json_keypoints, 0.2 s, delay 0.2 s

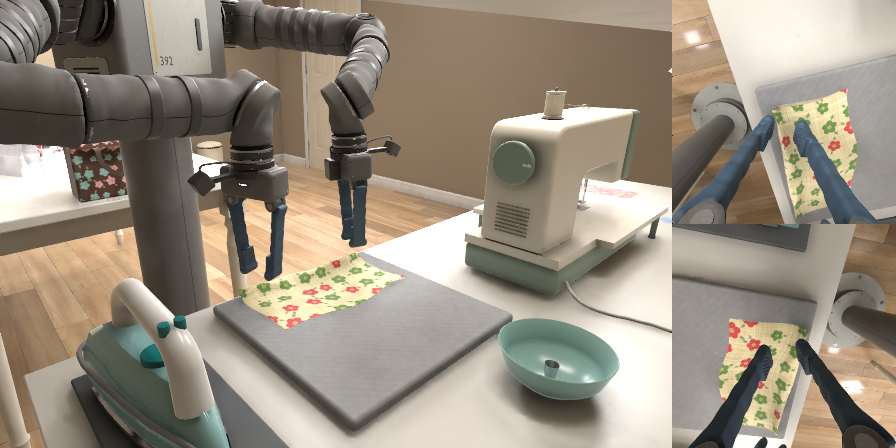R 394 -228 82, 0 0 -100, -99 15 0, 33. L 484 -35 76, 4 0 -100, 64 -77 3, 28. Camera 754 -794 386, -35 87 -34, 93 37 -1
{"right": {"points": [394.5, -228.1, 202.1, 420.5, -232.1, 82.0, 368.0, -224.1, 82.1]}, "left": {"points": [478.6, -35.2, 195.8, 499.3, -53.3, 76.6, 468.6, -16.6, 75.3]}}

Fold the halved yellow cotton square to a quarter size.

{"right": {"points": [481.5, -208.7, 208.9, 509.9, -186.1, 88.8, 452.2, -232.0, 89.1]}, "left": {"points": [440.0, -88.6, 207.4, 451.8, -129.6, 89.4, 457.9, -57.1, 87.3]}}
